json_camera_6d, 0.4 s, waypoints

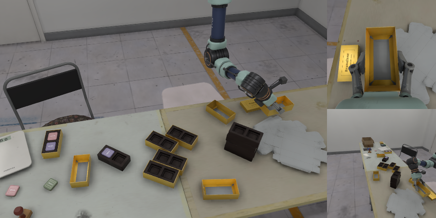R 503 -15 1228, 66 36 66, 33 65 -68, 64. Base. Camera 946, 0 -73 -69
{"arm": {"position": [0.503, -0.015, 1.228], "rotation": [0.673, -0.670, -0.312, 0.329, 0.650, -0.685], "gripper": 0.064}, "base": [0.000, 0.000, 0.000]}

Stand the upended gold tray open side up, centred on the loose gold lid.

{"arm": {"position": [0.470, -0.061, 1.316], "rotation": [0.667, -0.675, -0.316, 0.329, 0.648, -0.687], "gripper": 0.062}, "base": [0.000, 0.000, 0.000]}
